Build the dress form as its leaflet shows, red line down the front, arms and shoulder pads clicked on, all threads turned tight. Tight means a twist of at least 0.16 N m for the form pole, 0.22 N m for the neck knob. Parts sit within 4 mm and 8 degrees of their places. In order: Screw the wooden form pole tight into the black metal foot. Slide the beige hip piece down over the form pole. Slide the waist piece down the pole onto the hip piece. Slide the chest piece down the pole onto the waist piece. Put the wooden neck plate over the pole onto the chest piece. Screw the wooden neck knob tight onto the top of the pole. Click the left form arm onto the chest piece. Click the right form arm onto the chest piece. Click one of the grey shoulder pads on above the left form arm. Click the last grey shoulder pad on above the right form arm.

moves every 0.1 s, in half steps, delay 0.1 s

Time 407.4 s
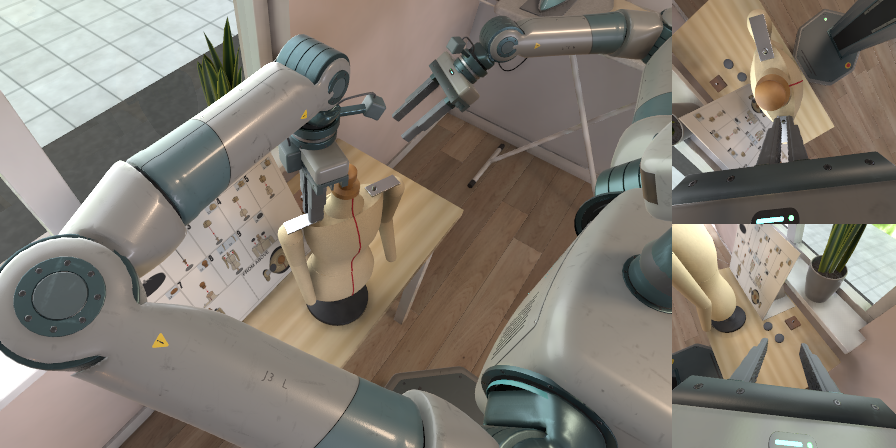C554 R545670442435574483475500597059e673615450 L499646360500600500543500410010e454584288

L500510496
L500508496
L500508496500498500500
L500504496500492500500
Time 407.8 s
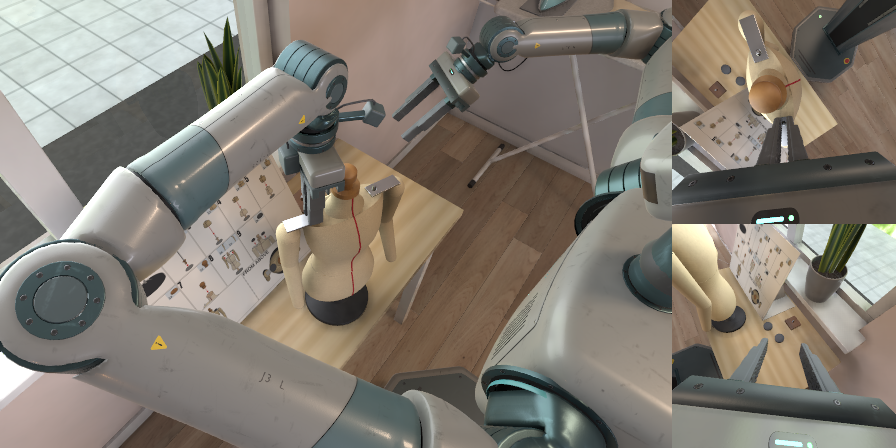C554 R545670442435574483475500597059e673615450 L499647360501600500538500408010e453587288

L500502496500486500500
L500502496500482500500
L500502496500482500500
L500502496500482500500
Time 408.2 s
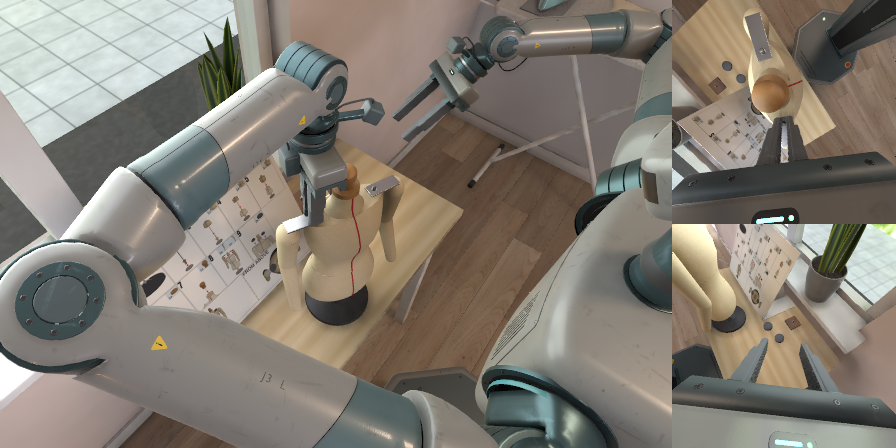C554 R545670442435574483475500597059e673615450 L499647360501600500544500410010e453586288

L500504496500482500500
L500504496500484500500
L500508496
L500512496
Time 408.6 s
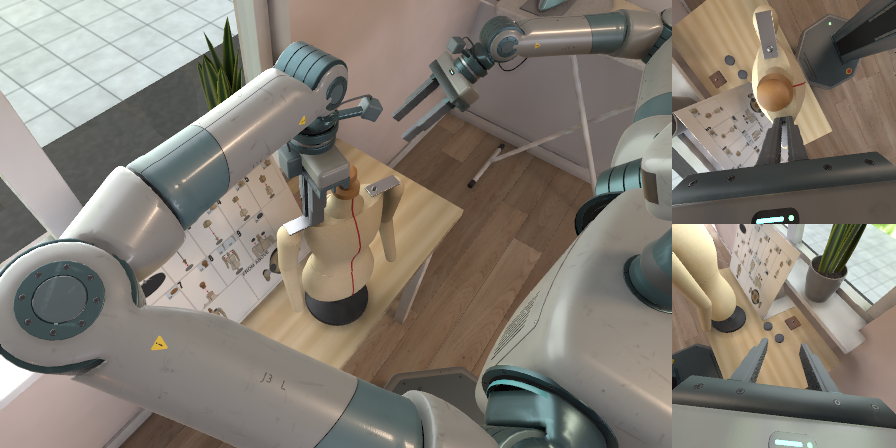C554 R545670442435574483475500597059e673615450 L499647360501600500552500415010e453586288

L500516498
L500520498
hold
hold
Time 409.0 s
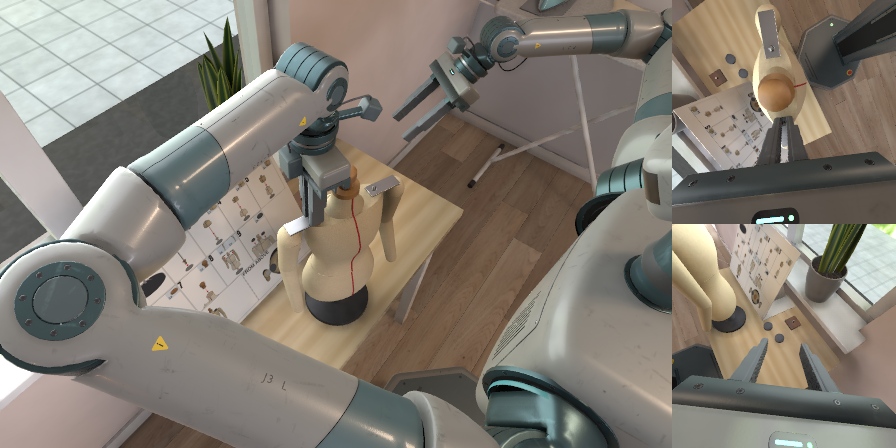C554 R545670442435574483475500597059e673615450 L499648360500600500553500415010e453586288

hold
L500496496e502492498
L502472496500500500533
L502442496
L504414498500500500538
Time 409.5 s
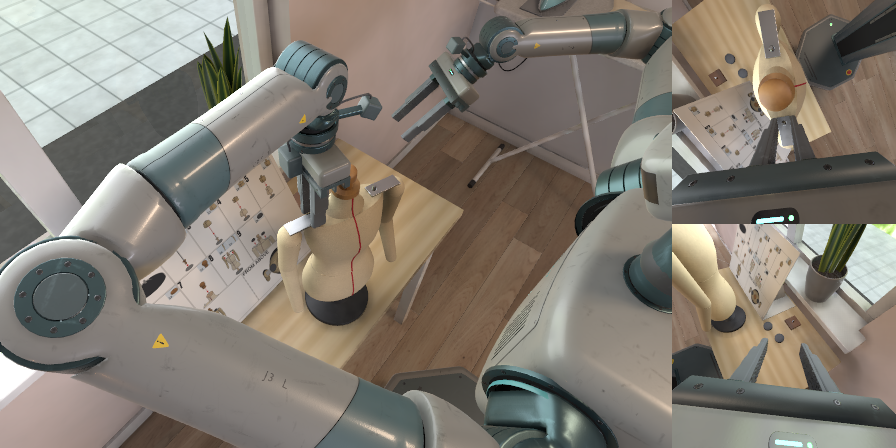C554 R545671442435574483475500597059e673615450 L499647360500600500553500415022e454585288

L520412507
L535428517
L553456528
L561478534
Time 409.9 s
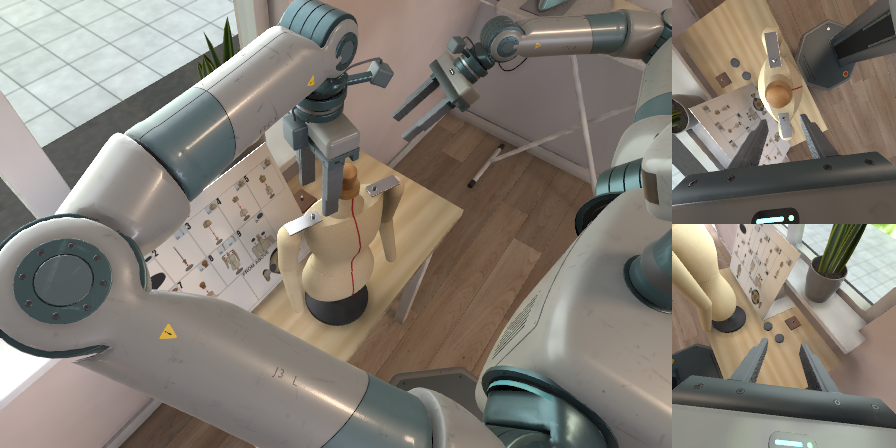C554 R545670442435574483475500597059e673615450 L502634362500600500553500415060e457578289

L559492532
L551498526
L534500515
L520500507
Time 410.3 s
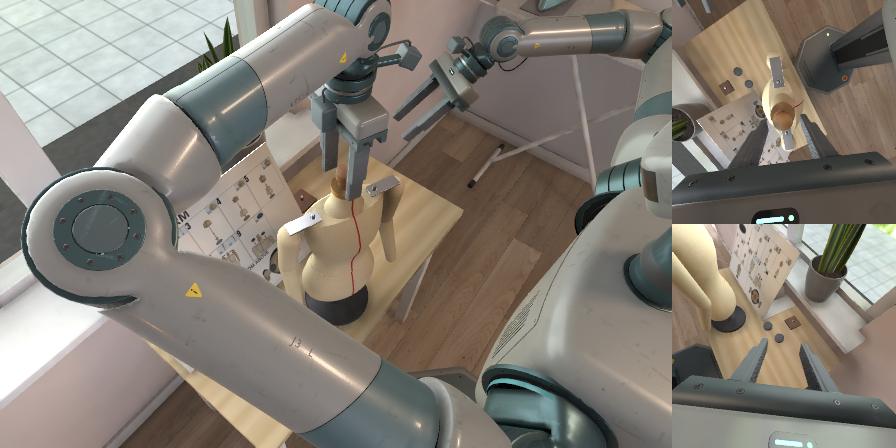C554 R545670442435574483475500597059e673615450 L511632367500600499553499415060e462575297

hold
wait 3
L500500498502498500500
L500500498502498500460
L500500498502498500460
